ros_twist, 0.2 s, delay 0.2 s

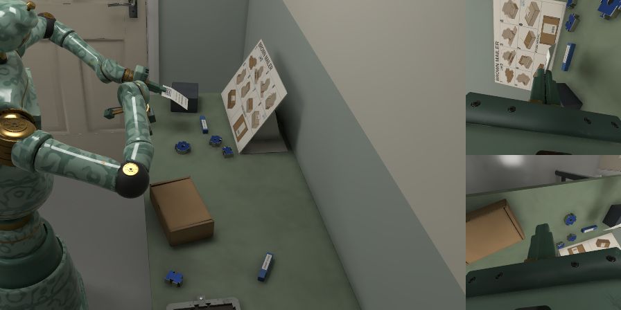R 438 -95 228, 21 29 -93, 2 95 30, 0. L 597 237 171, 88 -34 -34, -32 12 -94, 0. Base. Camera 100 -1424 1245, 35 70 -62, 92 -38 8

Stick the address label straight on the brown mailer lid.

right_twist: {linear: {x: 0.000, y: 0.000, z: 0.000}, angular: {x: 0.00, y: 0.00, z: 0.00}}
right_gripper: {position: 0.000}
left_twist: {linear: {x: -0.002, y: -0.001, z: 0.001}, angular: {x: 0.00, y: 0.00, z: 0.00}}
left_gripper: {position: 0.000}
cmd_vel: {linear: {x: -0.034, y: -0.257}, angular: {z: 0.00}}
